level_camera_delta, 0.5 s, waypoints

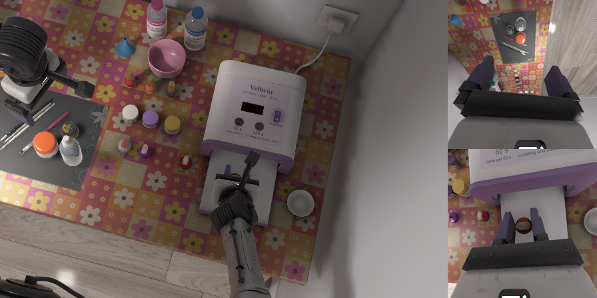R 170 1343 427, 11 68 72, 99 -1 -15, 30. L -222 1067 482, 3 100 -1, -49 1 -87, 94. Camera 1426, 10 93 34, 99 -11 0

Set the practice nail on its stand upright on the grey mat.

R313489583500433501490 L500500500
